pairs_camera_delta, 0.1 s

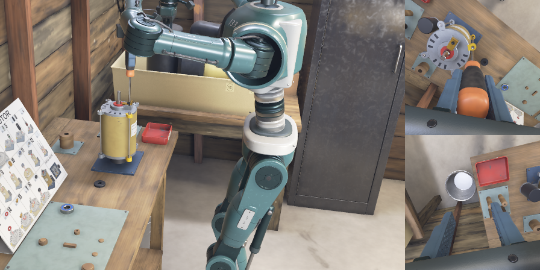R -131 -367 1975, -6 89 45, -10 44 -89, 50. L -227 -234 1653, -8 90 43, 27 44 -86, 29. Base. Camera 921, 7 -90 -43

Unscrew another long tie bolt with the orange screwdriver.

R: position x=+0 y=+0 z=+0 | L: position x=+2 y=-13 z=+0 rotation rx=-2.6 ry=+26.5 rz=+12.7 grip=-28 | base forward=+0 left=+0 turn_left=+0.0
